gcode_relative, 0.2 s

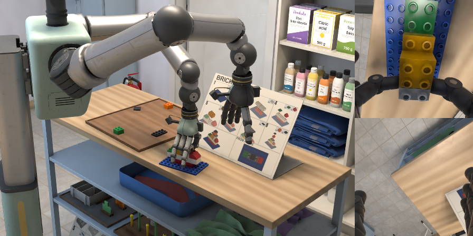R 550 -303 1142, 0 0 -100, 0 100 0, 126, tips 0 -75 145, 23 74 147, 0 74 147, -23 74 147. L 491 6 916, 1 -1 -100, 75 67 0, 27, tips 0 23 127, 23 -78 145, 0 -21 129, -23 -82 144. Base. Camera -65 -1720 1835, 26 88 -39, 96 -28 1

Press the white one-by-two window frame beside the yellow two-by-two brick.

T1 G91 G1 X0.4 Y0.0 Z-0.2
T2 G91 G1 X0.2 Y-0.1 Z2.6 A0.0 B0.0 C0.0 S27.8
T2 M100 (thumb) 0.0 1.0 -0.9
T2 M100 (middle) 0.0 -1.9 0.8
